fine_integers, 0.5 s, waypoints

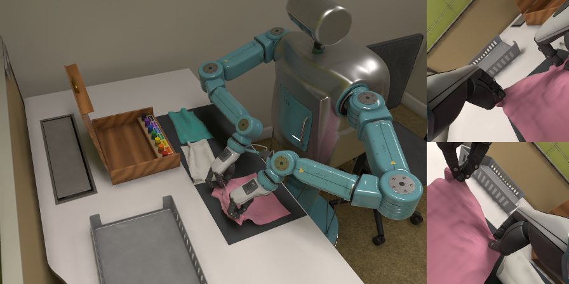R 492 107 48, 1 4 -100, 99 12 2, 7, tips 15 32 124, 18 45 124, 4 63 124. L 507 258 88, 1 -4 -100, -100 7 -2, 0, tips 12 -46 121, 21 -48 124, 4 -54 124. Base. Camera 913 838 955, -35 -67 -65, -91 42 5
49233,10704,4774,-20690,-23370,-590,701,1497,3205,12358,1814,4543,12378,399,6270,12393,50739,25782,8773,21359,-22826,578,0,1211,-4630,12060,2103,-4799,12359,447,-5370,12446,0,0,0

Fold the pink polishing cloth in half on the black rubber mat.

50236,10537,8320,-20843,-23234,-607,0,1606,4552,11955,1973,3694,12005,399,6170,12393,51611,25797,12225,21356,-22826,572,0,1836,-6729,10961,1924,-3348,11553,463,-4521,12025,-6,9,3
